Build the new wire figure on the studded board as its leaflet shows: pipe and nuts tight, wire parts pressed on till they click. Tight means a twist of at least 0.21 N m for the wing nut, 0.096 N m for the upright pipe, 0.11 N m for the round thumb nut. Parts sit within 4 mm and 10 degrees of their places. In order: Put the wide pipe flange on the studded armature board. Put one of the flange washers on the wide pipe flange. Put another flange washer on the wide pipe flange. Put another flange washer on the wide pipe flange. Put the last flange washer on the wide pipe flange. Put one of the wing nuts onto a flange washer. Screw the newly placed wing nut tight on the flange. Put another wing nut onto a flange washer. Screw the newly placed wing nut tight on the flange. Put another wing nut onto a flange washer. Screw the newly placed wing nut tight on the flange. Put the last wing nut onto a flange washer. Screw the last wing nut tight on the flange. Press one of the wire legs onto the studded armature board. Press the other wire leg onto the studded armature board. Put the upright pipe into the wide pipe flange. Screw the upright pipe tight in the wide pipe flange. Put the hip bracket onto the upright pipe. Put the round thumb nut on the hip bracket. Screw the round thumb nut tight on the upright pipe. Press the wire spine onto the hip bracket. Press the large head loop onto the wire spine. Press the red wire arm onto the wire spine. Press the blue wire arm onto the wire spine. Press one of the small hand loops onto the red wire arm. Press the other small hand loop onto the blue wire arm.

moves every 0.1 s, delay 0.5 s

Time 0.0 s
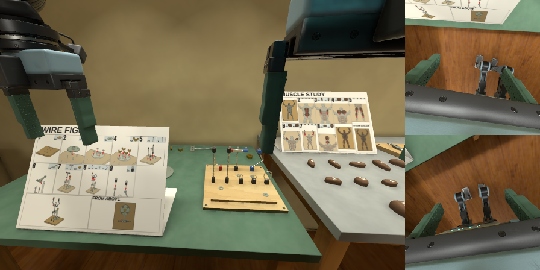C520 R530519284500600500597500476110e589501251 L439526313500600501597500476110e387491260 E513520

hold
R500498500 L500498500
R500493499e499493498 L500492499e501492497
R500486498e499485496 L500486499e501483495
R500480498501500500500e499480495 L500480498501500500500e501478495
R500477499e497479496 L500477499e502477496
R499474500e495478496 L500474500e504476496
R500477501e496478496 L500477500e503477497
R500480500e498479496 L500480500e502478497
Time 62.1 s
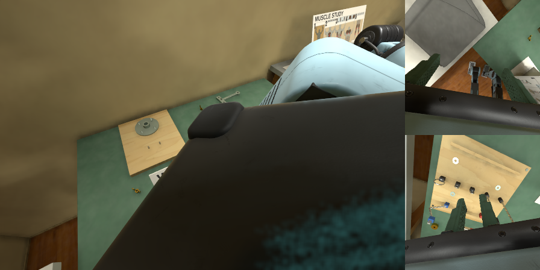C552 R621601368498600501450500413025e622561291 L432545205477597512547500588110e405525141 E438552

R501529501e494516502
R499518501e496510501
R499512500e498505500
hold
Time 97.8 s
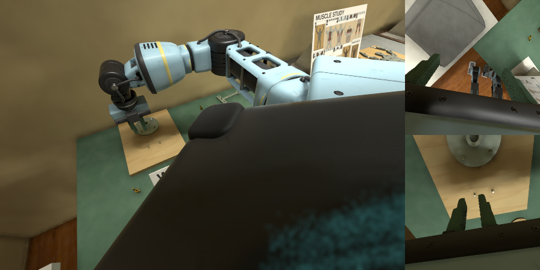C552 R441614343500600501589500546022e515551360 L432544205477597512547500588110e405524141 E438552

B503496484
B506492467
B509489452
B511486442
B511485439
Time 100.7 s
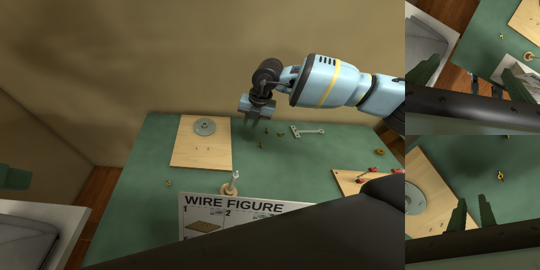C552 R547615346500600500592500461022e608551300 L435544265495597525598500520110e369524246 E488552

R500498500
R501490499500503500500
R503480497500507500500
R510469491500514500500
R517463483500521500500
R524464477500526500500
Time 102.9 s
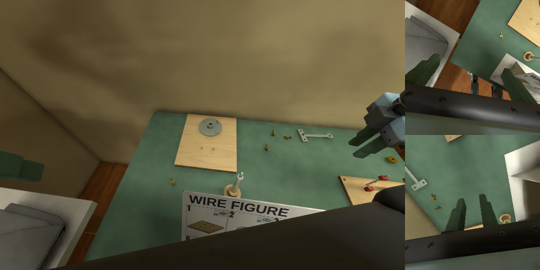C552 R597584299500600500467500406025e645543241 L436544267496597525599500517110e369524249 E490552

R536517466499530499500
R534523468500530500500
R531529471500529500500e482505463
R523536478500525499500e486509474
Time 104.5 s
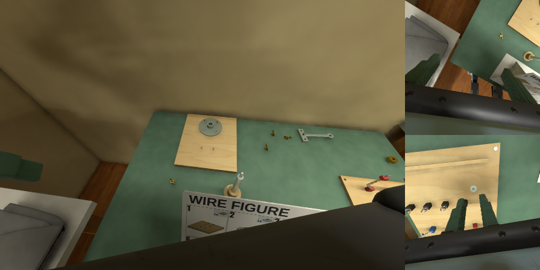C552 R637615260500600500400500500025e633548184 L436543267496597525599500517110e369524249 E490552

R499519501
R500523500e502506504
R500524500e502508505
R500523500e502507505
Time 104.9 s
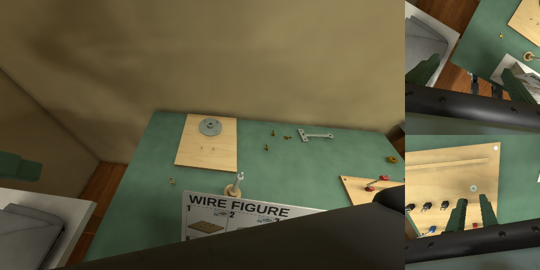C552 R637616260500600500400500500025e633548184 L436543267496597525599500517110e369524250 E490552

R500518500
R500512500
R500507499
hold
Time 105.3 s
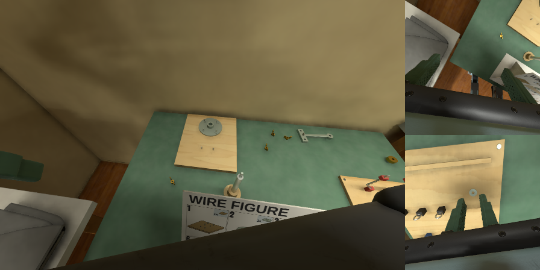C552 R636625260500600500400500500025e634550186 L436544267496597526599500517110e369524250 E490552

hold
hold
R500501500
R500502500
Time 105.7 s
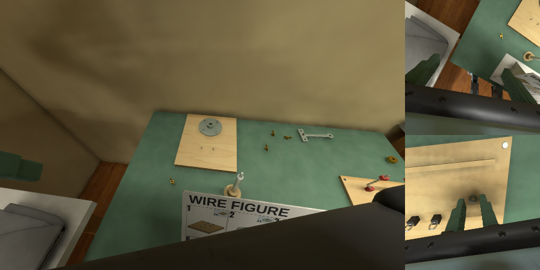C552 R636632260500600500400500500025e635551188 L436543267496597525599500517110e369524249 E490552

R500504501500500499500
R500505501
R500506500
R500506500
R500505500
R500504500
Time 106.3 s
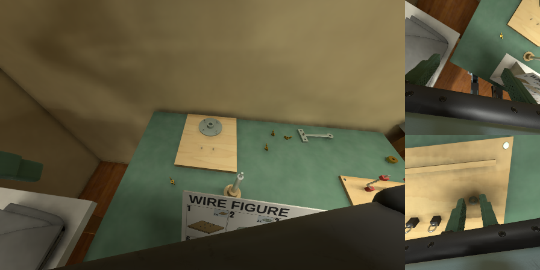C552 R636633260500600500400500500025e635552188 L436543267496597525599500517110e369524250 E490552

R500503500
R500503500e500503500
R500500500
hold
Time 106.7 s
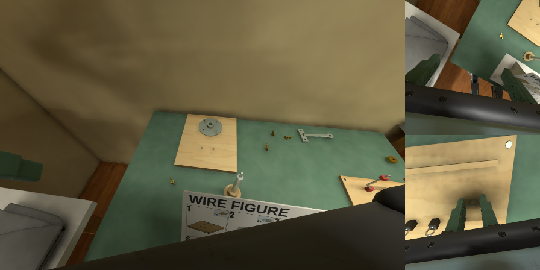C552 R636635260501600500400501500025e636552189 L436543267496597525599500517110e369524250 E490552

hold
hold
hold
hold
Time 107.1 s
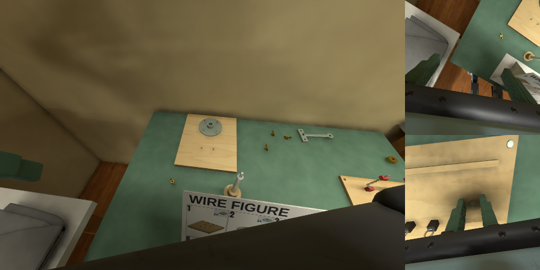C552 R636636260501600500400501500025e636552189 L436543267496597525599500517110e369524250 E490552

hold
R500501500500500500497
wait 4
R500501500500500500497
hold
R501501500500500500497
hold
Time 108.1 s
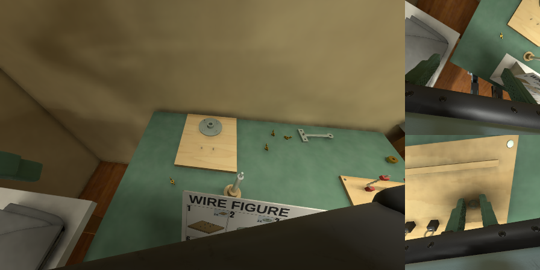C552 R636636260500600500400500500022e636552189 L436543267496597525599500517110e369524250 E490552

R501501500500500500497
hold
hold
hold
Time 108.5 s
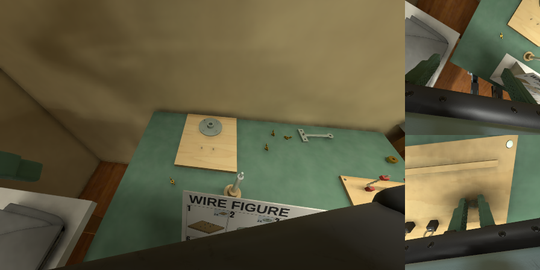C552 R636636260500600500400500500018e636552189 L436543267496597525599500517110e369524250 E490552

R500498500
R500494500
R500483500
R500472500
R500461500e496490492
R500453500e495490490
R500449500e496489493
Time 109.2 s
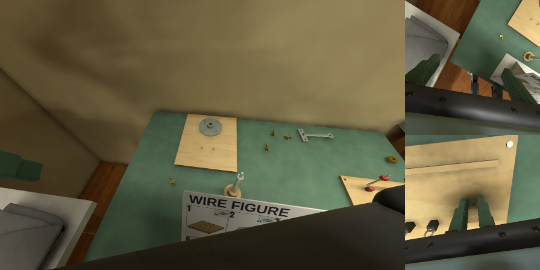C552 R636636260500600500400500500017e636552189 L436543267496597525599500517110e369524249 E490552

R499449500e497491494
R499453502500499500500e499492498
R497459505500497500500e503493506
R489466516499494500500e511496519
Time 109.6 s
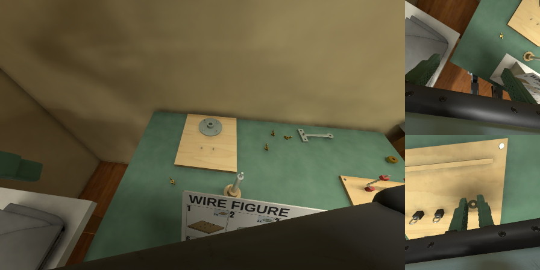C552 R636624260500600500400500500017e634549186 L436543267496597525599500517110e369524250 E490552

R481474529499492501500
R475483537500488501500
R472488541500484500500
R470492542500482500500e517500555
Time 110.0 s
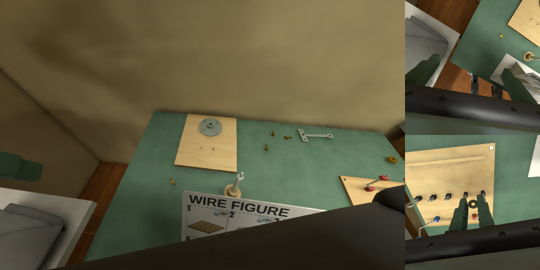C552 R636602260501600500400501500017e633544184 L436543267496597525599500517110e369524250 E490552

R469494542500482500500e514503555
R468496541500482500500e509501558
R467498540500482500500e505501557
R465500539500482501500
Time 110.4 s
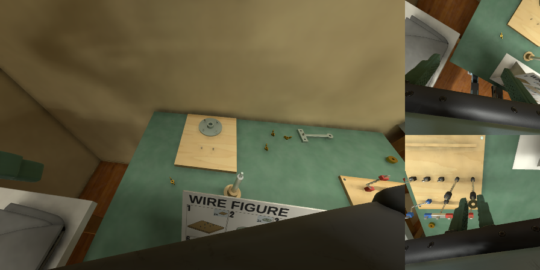C552 R629590272500600500401500487017e639542196 L436544267496597525599500517110e369524249 E490552

R464501539500482501500
R464502537501482500500
R463503536501483500500
R461504535500482500500
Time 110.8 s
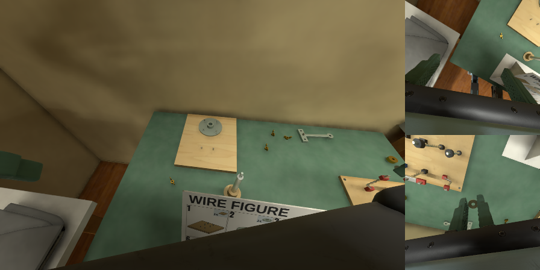C552 R615587290501600500408500460017e646542221 L436543267496597526599500517110e369524250 E490552

R461505534500482500500
R460505533501482501500
R458506531501482501500
R458508530501483500500e471502543
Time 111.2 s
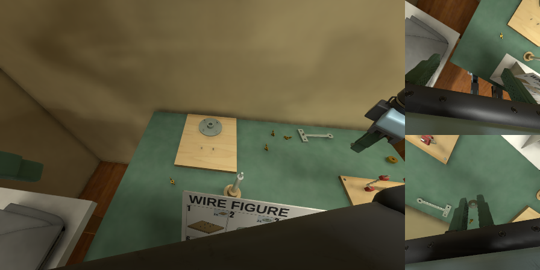C552 R600587307500600500423500436017e644543246 L436543267496597525599500517110e369524249 E490552

R457509529500483500500e469500541
R456509527500482500500e468503537
R456510525501482500500e464506535
R455510524501482501500e464505531
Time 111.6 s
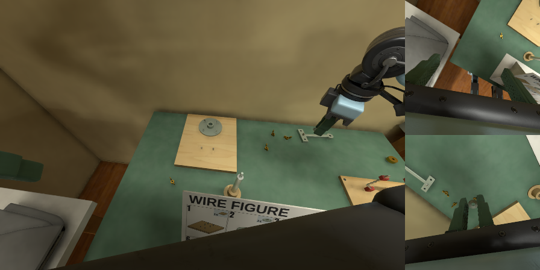C552 R580590325500600500446500416017e633545274 L436543267496597525599500517110e369524249 E490552

R455513522500482501500
R455514521501483500500
R454514520501483500500
R454517518500482500500
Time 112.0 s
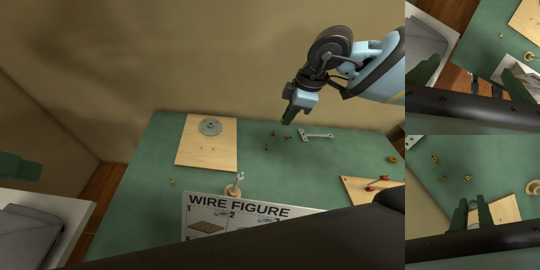C552 R564593336500600499468499405017e622545287 L436543267496597525599500517110e369524250 E490552

R455519517500482501500
R455520517501482501500
R456523516501482500500
R458527513501482500500
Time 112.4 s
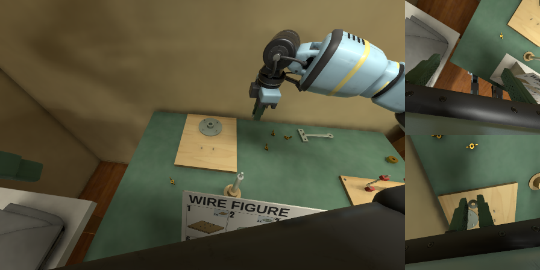C552 R544598346500600499494499400017e605548300 L436543267496597525599500517110e369524249 E490552

R461531512501483501500
R469534510501487501500
R479533507501492500500
R490526504501495500500
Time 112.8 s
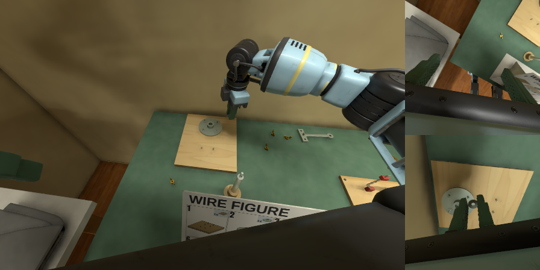C552 R523606354500600499522499402017e585552309 L436543267496597525599500517110e369524250 E490552

R497516502
R500507500500499500500
R500502500
hold
